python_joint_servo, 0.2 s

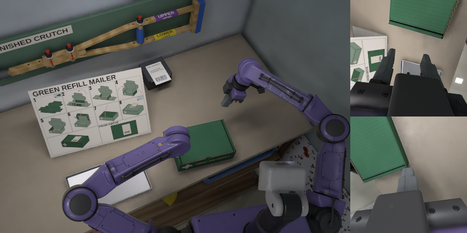R joints 119 24 67 72 -22 -97 -14, 580 -84 975, -1 24 -97, 100 -9 -3, 0. L joints 133 57 71 130 -53 -97 16, 432 168 973, 38 -2 -93, -92 -9 -38, 50. Torso joints 625. Base. Camera -110 333 2110, 50 -15 -85, -19 -98 7
right.servo_j([2.082, 0.416, 1.174, 1.249, -0.379, -1.695, -0.238])
right.gripper.move(0.000)
left.servo_j([2.317, 0.997, 1.235, 2.275, -0.926, -1.690, 0.271])
left.gripper.move(0.050)
torso.move(0.625)
base.move(0.000, 0.000, 0.000)

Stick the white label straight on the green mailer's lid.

right.servo_j([2.054, 0.419, 1.227, 1.237, -0.366, -1.716, -0.395])
